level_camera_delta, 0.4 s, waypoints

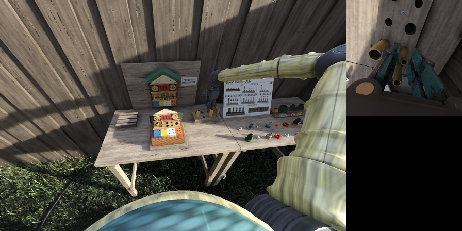R 286 558 737, 1 100 1, -12 0 99, 26. Base. Camera 668, 0 67 74, 100 0 0

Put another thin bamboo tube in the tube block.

R501500500500500500474 B500500500
